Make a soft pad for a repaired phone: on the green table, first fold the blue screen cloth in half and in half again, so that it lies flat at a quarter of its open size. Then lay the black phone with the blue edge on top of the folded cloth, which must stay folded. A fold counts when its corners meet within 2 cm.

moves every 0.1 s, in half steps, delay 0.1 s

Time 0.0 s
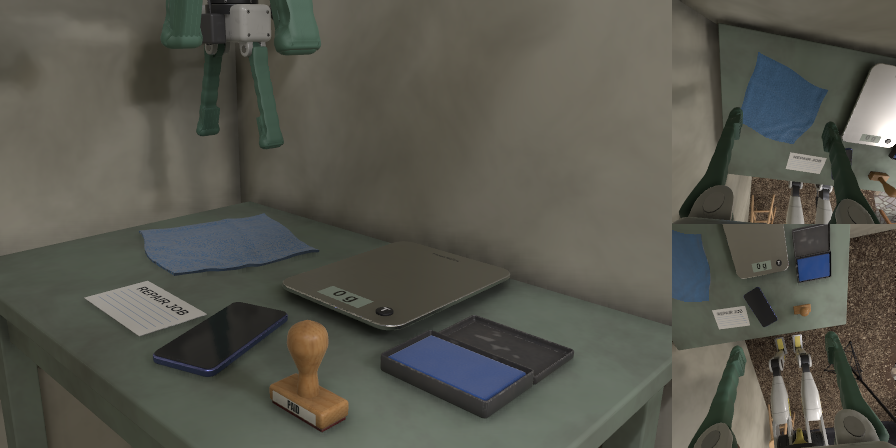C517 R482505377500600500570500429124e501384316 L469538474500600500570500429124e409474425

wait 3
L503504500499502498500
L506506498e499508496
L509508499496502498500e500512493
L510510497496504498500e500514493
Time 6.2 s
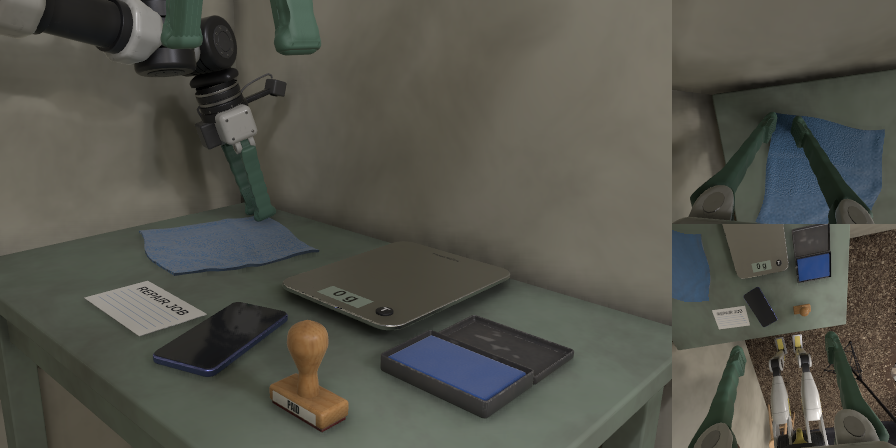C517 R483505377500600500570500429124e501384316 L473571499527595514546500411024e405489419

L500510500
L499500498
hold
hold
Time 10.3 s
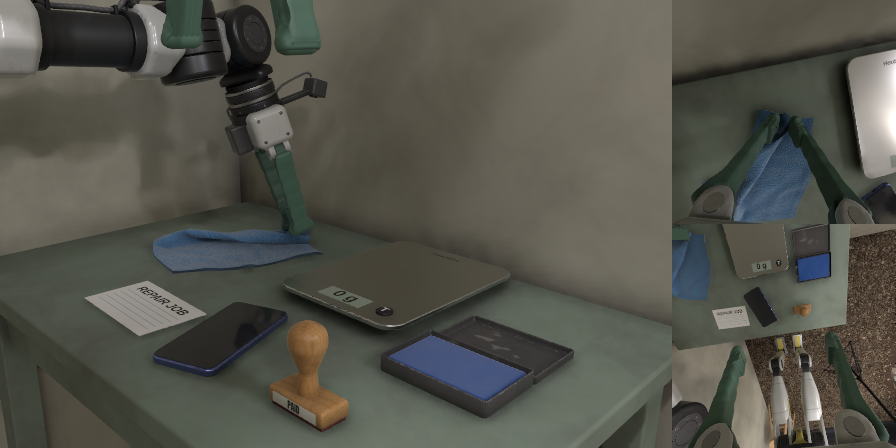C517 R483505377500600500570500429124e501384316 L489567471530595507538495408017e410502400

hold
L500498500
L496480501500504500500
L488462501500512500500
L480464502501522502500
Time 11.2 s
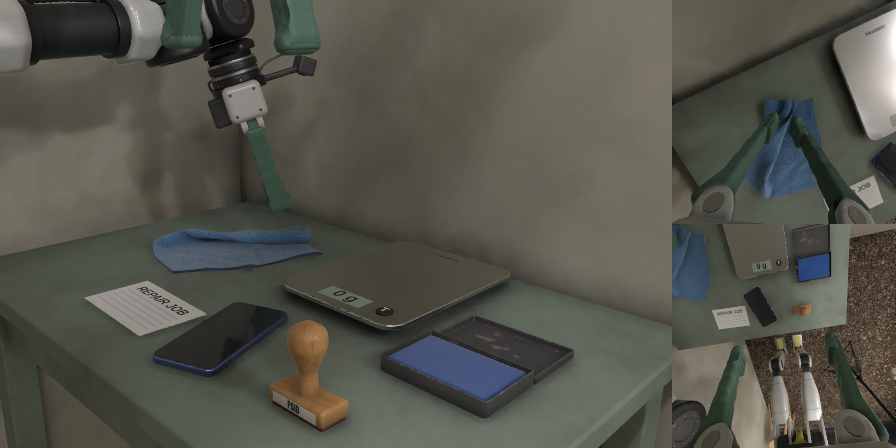C517 R483505377500600500570500429124e501384316 L482559471528596502514498401020e407504401

L465490503501536504500
L465488503502536506500
L465488503502536506500
L462490503502536503500
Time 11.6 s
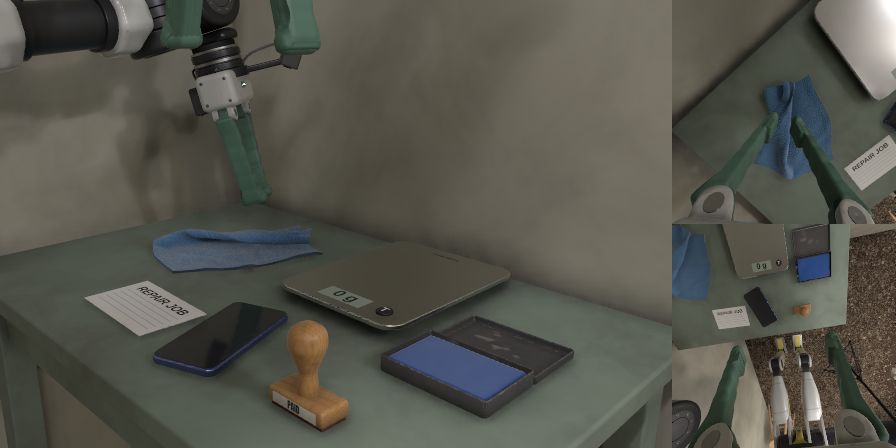C517 R483505377500600500570500429124e501384316 L474557472525597496487499401020e405504404

L464488504502536503503
L464490504501534504500
L468490504501530504500
L478494501501520504500
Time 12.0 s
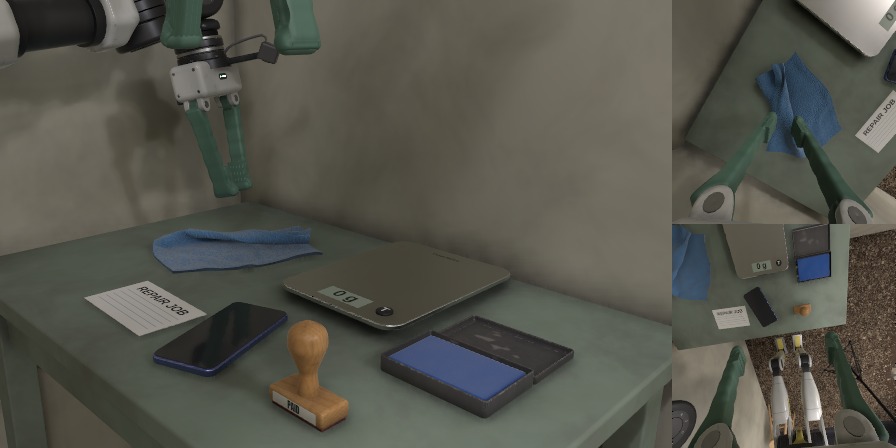C517 R483505377500600500570500429124e501384316 L466555473520598492462500408023e403504406

L490498500501510502500
hold
L500500500
hold
hold
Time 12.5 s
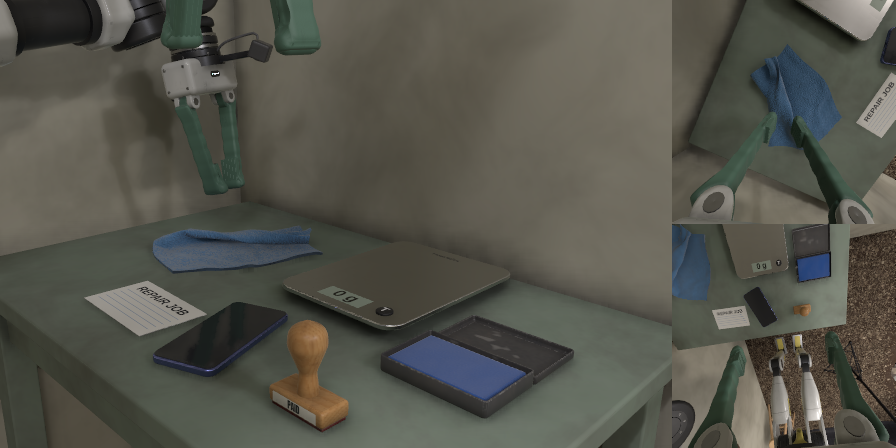C517 R483505377500600500570500429124e501384316 L464554473519598491455500411023e403504406

L483522510498498501500
L464544521498496501500
L454556526500494500500
L462554523500494500500
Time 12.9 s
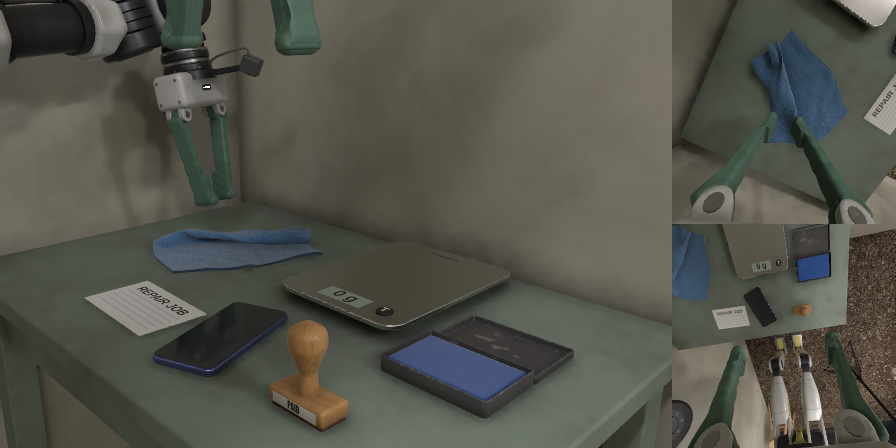C517 R483505377500600500570500429124e501384316 L459560476518598491457499410023e400505407

L475550513
L494542505
L500530500
L500518500502500499492
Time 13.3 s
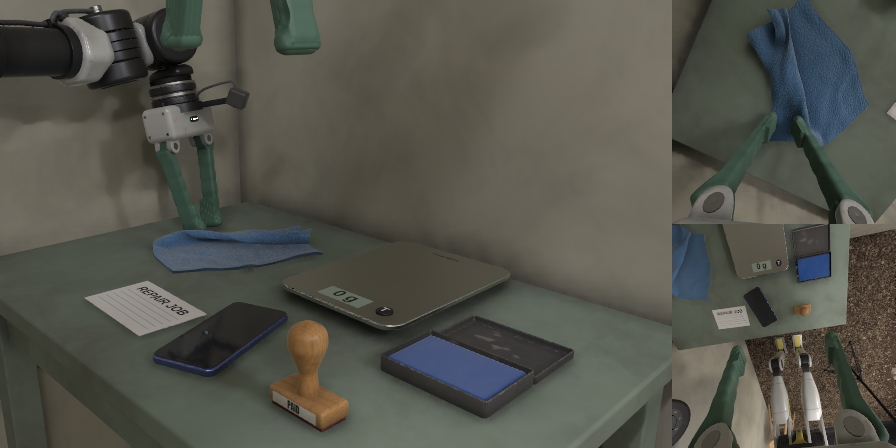C517 R483505377500600500570500429124e501384316 L455571478518598491459499409023e396507409

L498510497
L497508492500500500490
L496508491500500500490
L495508489500500500493
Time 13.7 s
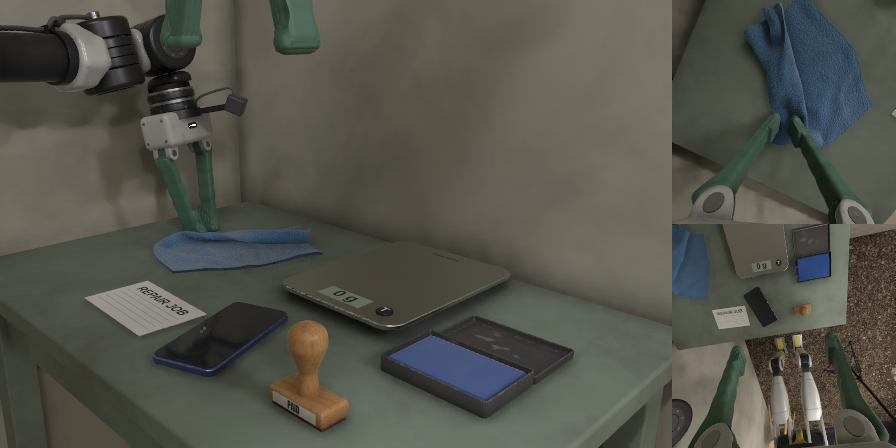C517 R482505377500600500570500429124e501384316 L455572477519598492459500409008e395508408

L495506489
L497506490498500501495
L499506491
hold
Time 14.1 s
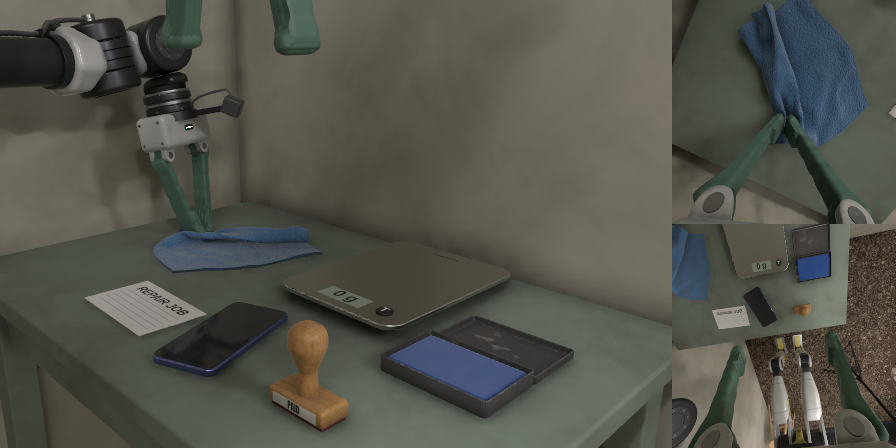C517 R482505377500600500570500429124e501384316 L454572476519598492459500409001e395510406

hold
hold
hold
L500476490497486500500
L503446483497472500500
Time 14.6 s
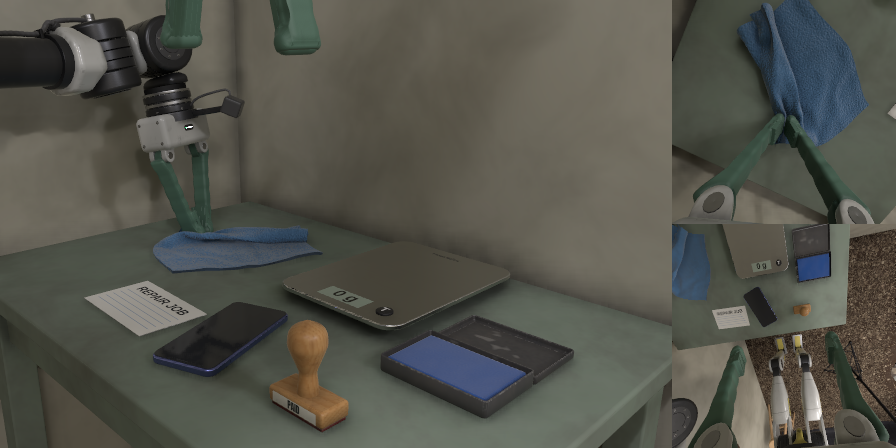C517 R483505377500600500570500429124e501384316 L454572475519598491460500408001e395510405

L507436473498466501500
L507446463497464502500
L506462454496464501500
L508474450496466501500
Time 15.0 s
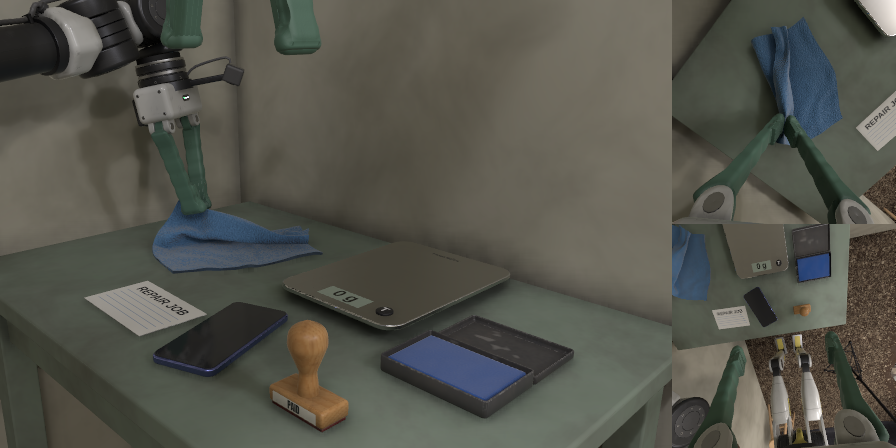C517 R483505377500600500570500429124e501384316 L455559469521598496485499401001e396515396

L509492444496466501500
L507506445496466501500
L506524451496466501500
L503536460497466500500
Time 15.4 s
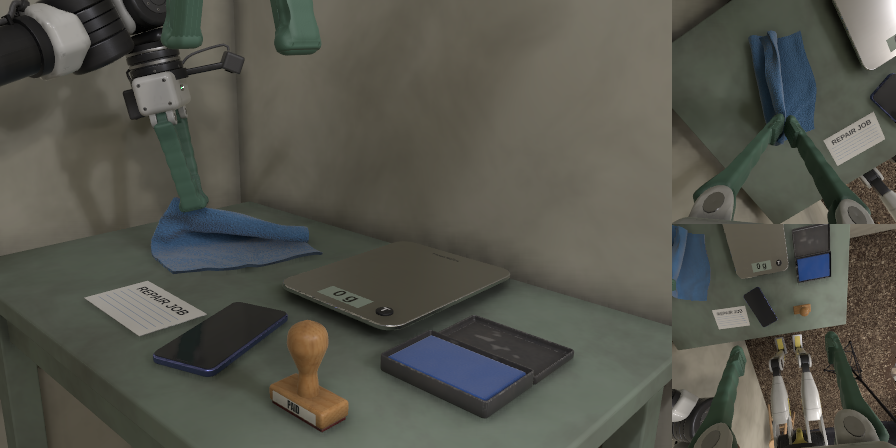C517 R483505377500600500570500429124e501384316 L457558457521598499511496401001e393521388

L502544472497466500500
L501544482497470500500
L501532492498480501500
L500516497
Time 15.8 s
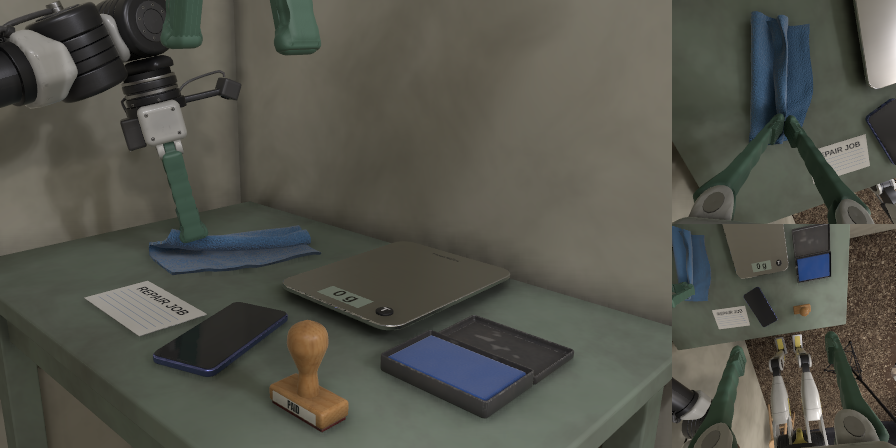C517 R483505377500600500570500429124e501384316 L457567452521598502534494406001e388524383

L500504500500498500500
hold
hold
hold
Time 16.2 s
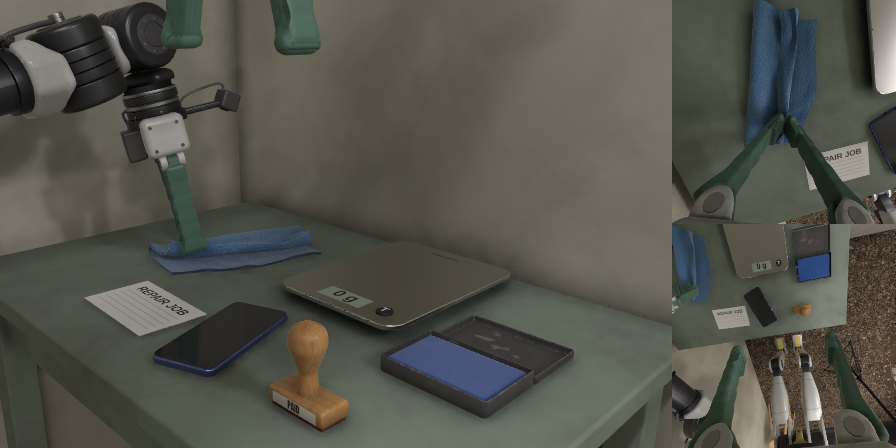C517 R483505377500600500570500429124e501384316 L457568452521598502536494407001e388524383

hold
L497498500502498499500
L496496498502496499516
L496496498
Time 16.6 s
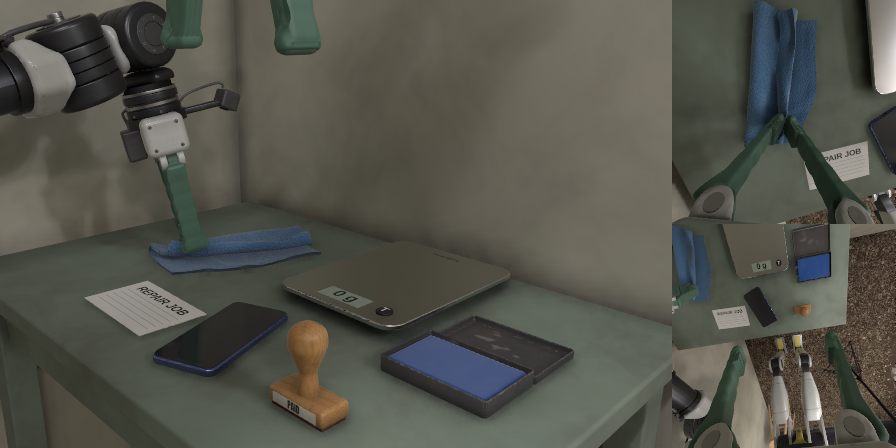C517 R483505377500600500570500429124e501384316 L457568452521598503536495407001e388525383

hold
hold
L500498500
L496480508
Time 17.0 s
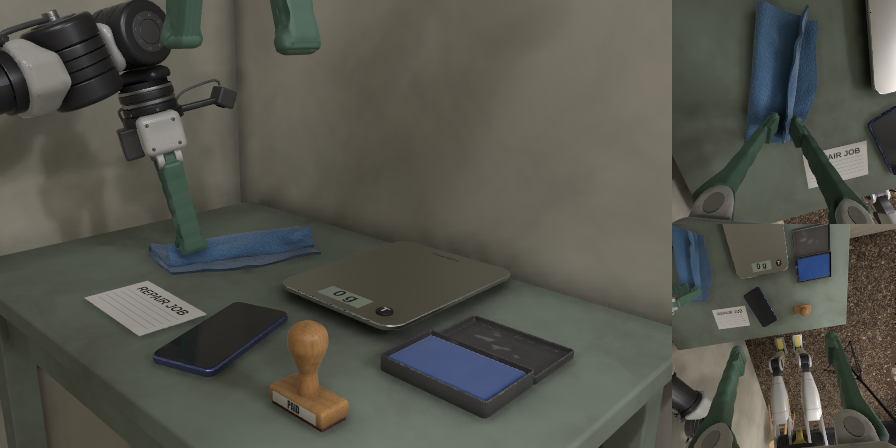C517 R483505377500600500570500429124e501384316 L457568451521598503537495407017e387525383

L491462519500500500483
L480474537
L473500552
L478526541
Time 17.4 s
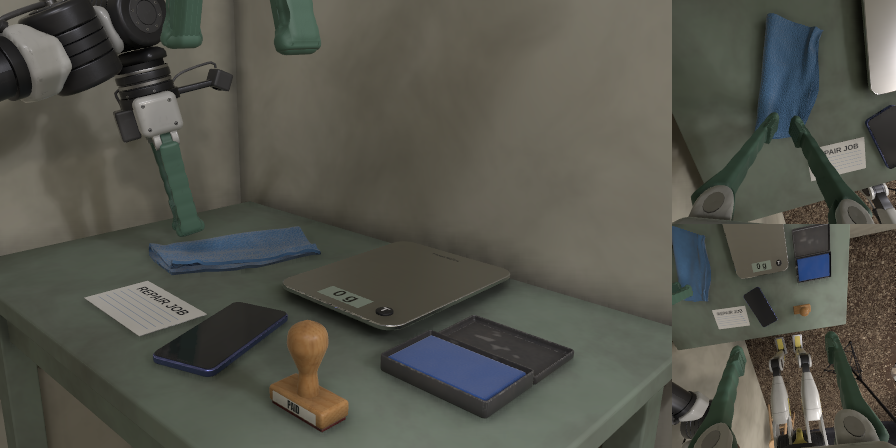C517 R483505377500600500570500429124e501384316 L453563457521598503537495407009e388523387

L488540521500500500509
L497542507
L500532500502500499536
L503516488
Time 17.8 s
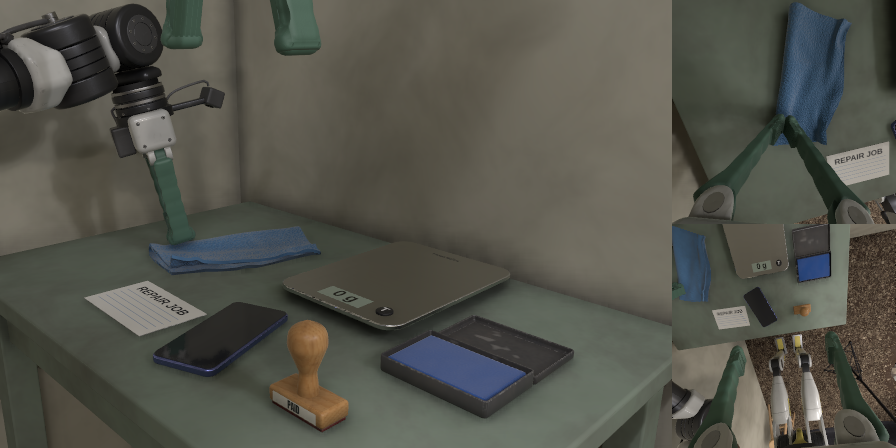C517 R483505377500600500570500429124e501384316 L451570461522598503537494407005e388523387

L508502480500500500540
L508502474500500503536
L510502473500500500536
L511502475
